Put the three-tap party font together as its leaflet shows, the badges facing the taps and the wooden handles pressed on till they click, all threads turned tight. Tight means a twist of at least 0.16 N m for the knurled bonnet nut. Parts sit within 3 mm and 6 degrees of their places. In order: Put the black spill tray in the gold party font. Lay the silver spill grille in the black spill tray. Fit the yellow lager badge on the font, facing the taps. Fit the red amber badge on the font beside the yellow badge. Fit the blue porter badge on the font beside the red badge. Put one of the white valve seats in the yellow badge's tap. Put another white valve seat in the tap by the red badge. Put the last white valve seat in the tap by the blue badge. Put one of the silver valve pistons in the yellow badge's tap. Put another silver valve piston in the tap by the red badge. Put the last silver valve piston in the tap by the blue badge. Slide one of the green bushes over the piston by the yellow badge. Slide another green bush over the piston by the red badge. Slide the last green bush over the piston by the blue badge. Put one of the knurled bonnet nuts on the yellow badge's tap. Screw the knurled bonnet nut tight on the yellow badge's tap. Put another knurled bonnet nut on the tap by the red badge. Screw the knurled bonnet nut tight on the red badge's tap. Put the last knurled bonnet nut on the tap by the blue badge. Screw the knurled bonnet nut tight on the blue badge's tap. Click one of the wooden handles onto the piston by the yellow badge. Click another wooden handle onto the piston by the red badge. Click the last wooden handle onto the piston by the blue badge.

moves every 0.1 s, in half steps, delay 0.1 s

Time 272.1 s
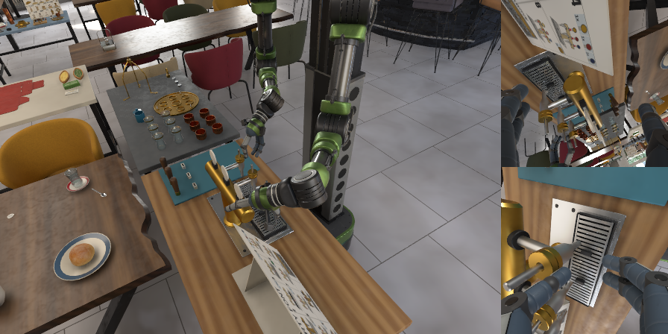C541 R480707501474593473564538567035t500476645i512529646m488529647e503661615 L484681401463584540407465489126t500575646i512426647m488426647e552653461

R472500460t500493501
R474500468t500492501
R485500476501500497500t500491501
R485496485505494488500t500493501
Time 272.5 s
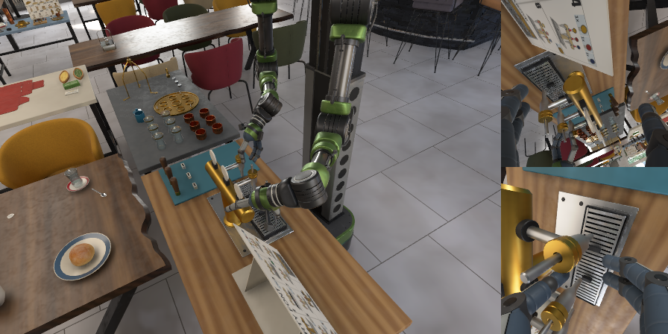C541 R477707494474593473563537568040t500471645i512529646m488529647e504663608 L484681401463584540407465489126t500575646i512426647m488426647e552653461

R483492493511488478500t500498500
R478488500516484471500t500501500
R474488502519482467500
R472488508518480466500t500502500
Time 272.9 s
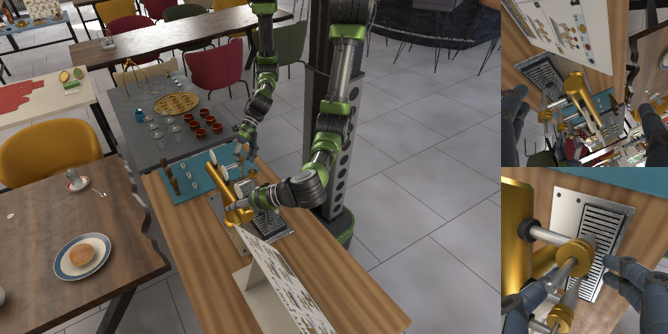C541 R474706492487597478563525574043t500468646i512529646m488529647e505664603 L484681402463584540407465489126t500575646i512426647m488426647e552653461

R472488508519480467500
R473488509520480469500
R476490510519480472500
R484492508512486480500
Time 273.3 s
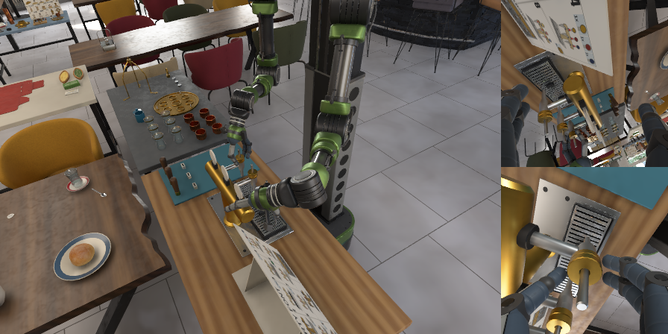C541 R470705493508599490557504582042t500470646i512529646m488529647e505664595 L484681401463584540407465489126t500575646i512426647m488426647e552653461

hold
hold
hold
hold
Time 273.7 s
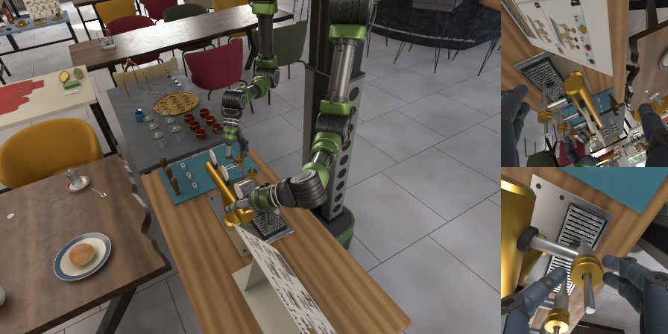C541 R469704494515599494553497585042t500470646i512529646m488529647e503664591 L484681401463584540407465489126t500575646i512426647m488426647e552653461

hold
Rt500506500i500496501m500495500
hold
Rt500506500i500495500m500495500
Rt500506500i500494500m500495500
